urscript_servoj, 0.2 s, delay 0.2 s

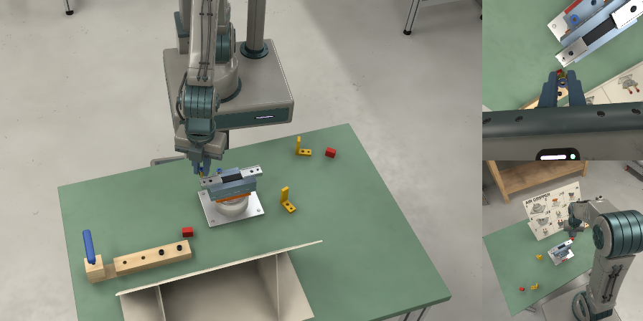R joints 9 12 -5 122 1 46 10, 444 -88 181, 1 0 -100, 42 91 0, 13. Torso joints 505. Base. Camera 1357 -196 1292, -63 14 -76, 19 98 3
servoj([0.1484, 0.2059, -0.0857, 2.1321, 0.0230, 0.7982, 0.1831])
rq_move(225)
set_torso([0.505])
set_base([0.000, 0.000, 0.0000])

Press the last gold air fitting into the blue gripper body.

servoj([0.0557, 0.1246, 0.0325, 2.3446, -0.0032, 0.6695, -0.0134])
rq_move(255)
